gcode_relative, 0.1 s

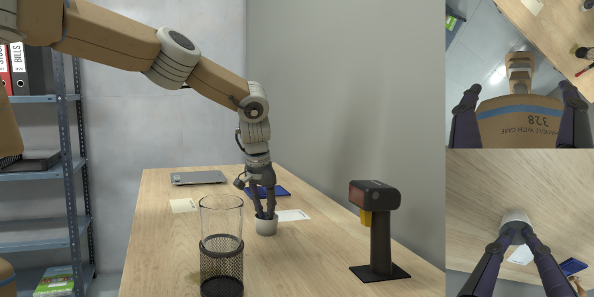R 559 -410 54, 27 1 -96, 23 97 8, 10, tips 0 -16 156, 0 10 156. L 284 -10 491, 0 0 -100, 0 -100 0, 126, tips 0 75 146, 0 -74 147. Camera -177 -787 375, 81 56 -18, 57 -82 -1

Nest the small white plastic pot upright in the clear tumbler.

T1 G91 G1 X-0.1 Y0.3 Z0.2 A0.0 B0.0 C0.0 S14.8
T1 M100 (thumb) 0.0 -2.4 0.5
